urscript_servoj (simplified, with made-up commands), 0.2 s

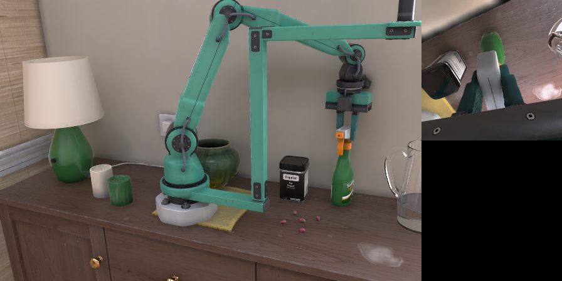R joints 62 18 96 66 -52, 215 -400 1002, 0 0 -100, -17 -99 0, 24. Camera -885 -524 1332, 86 42 -30, 43 -90 -5
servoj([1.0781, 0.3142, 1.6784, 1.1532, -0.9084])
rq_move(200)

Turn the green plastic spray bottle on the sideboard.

servoj([1.0838, 0.3164, 1.6646, 1.1647, -0.5776])
rq_move(255)
